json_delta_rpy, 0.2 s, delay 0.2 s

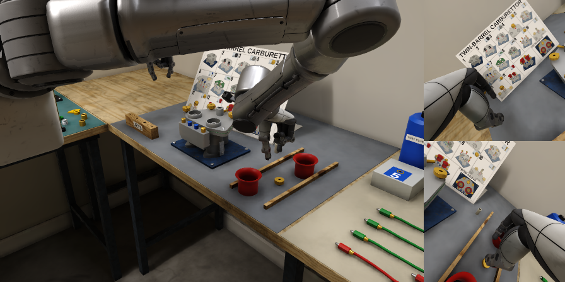R 614 -194 88, 0 -1 -100, 100 8 0, 22, tips 14 24 134, 17 78 136, 7 46 80, -11 44 71. L 616 325 184, 0 0 -100, -99 11 0, 22, tips 14 -24 134, 17 -77 135, 7 -46 80, -11 -43 71. Base. Camera -51 -726 537, 58 68 -45, 76 -65 -2

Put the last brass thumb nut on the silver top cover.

{"right": {"position": {"x": -1.5, "y": -6.7, "z": -16.1}, "rotation": {"roll": 0.2, "pitch": 0.1, "yaw": 2.6}}, "left": {"position": {"x": 0.0, "y": -0.5, "z": 0.2}}}
